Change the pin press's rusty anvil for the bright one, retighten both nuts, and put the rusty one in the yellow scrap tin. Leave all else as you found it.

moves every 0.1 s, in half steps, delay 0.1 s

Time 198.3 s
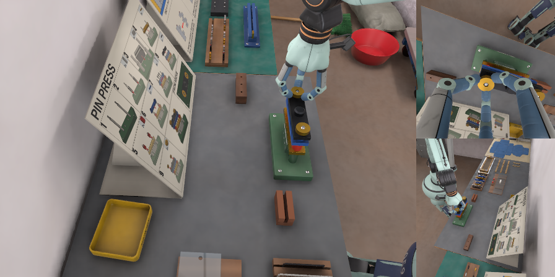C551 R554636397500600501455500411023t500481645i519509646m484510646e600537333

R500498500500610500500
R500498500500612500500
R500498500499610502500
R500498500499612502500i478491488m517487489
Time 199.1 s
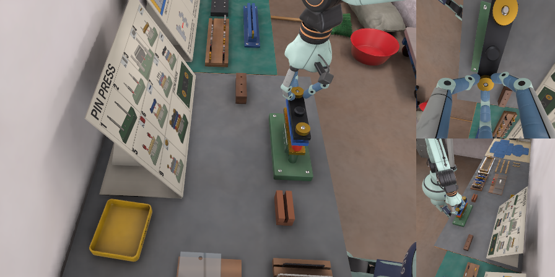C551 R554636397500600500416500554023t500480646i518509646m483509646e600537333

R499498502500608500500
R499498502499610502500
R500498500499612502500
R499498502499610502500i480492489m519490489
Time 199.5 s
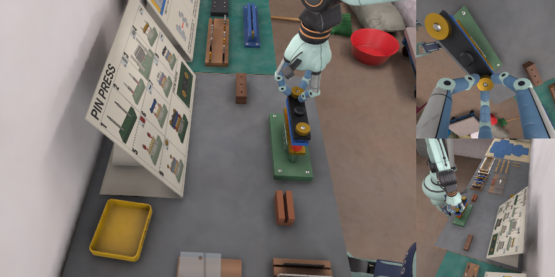C551 R554636397500600500483500599023t500480646i517509646m483508646e600537333

R499498502499608502500
R499498502500612500500
R499498502500612500500
R499498502502610501500
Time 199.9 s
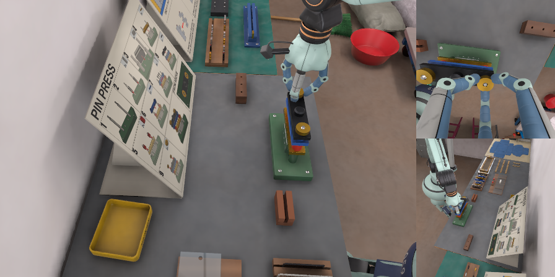C551 R554636397500600500562500579023t500480646i517510646m482509646e600537333

R499498502502608501500
R499498502499608502500
R499498502499610502500
R499498502500610500500
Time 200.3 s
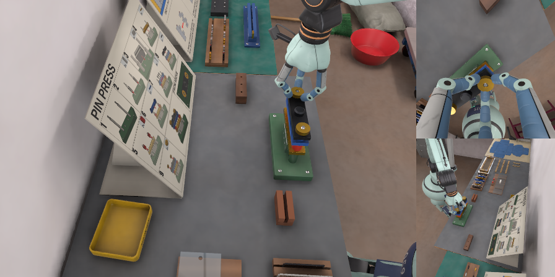C551 R554636397500600500600500508023t500480645i516510646m482509646e600537333

R499498502500612500500i481489489m520489488
R499498502500602500500t500511495i485492492m516491492
R500498500500568500500t500504499i495497498m505497498
R500498500500520500500t500499500i500501500m499500500
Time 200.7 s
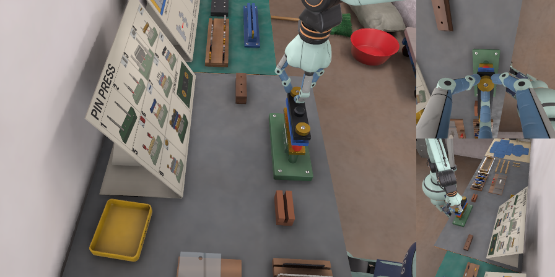C551 R554636397500600500577500436024t500481645i517511646m482510646e600537333

R500500500500462500500t500497500i502502500m497501500
R500500500500414500500t500496500i502502500m497501500
R500500500501392498500
R500500500503390499500t500499500m499501500
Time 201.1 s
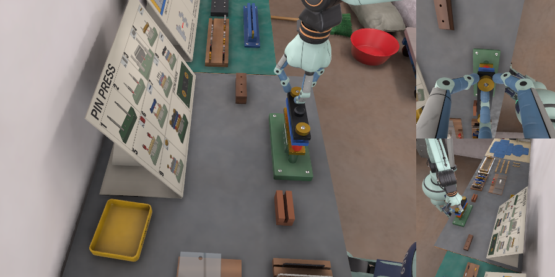C551 R554636397500600500595500468030t500477646i520513646m479511646e600537333

R500500500500388500500t500499500i502500500m499501500
R502500501500390500500t500498500m499501500
R502500501500390500500t500498501i502500500m499501500
R500500500501390498500m499501500
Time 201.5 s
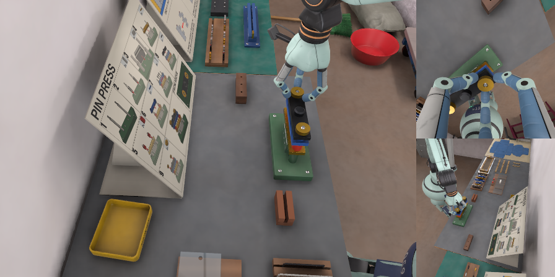C551 R554636397500600501587500549034t500475646i521513646m478512646e600537333

R500500500501388498500
R500500500500390500500t500499500
R500500500500392500500
R500500500501388498500
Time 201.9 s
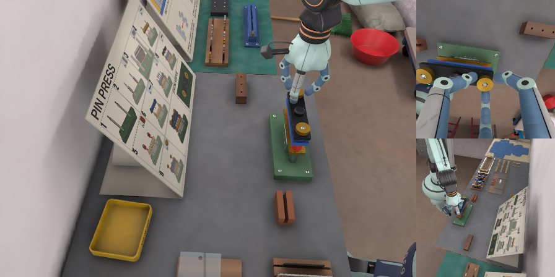C551 R554636397500600500522500598036t500474647i522513646m477513646e600537333

R500500500501390498500
R500500500500392500500i501500500
R500500500500392500500
R500500500501392498500
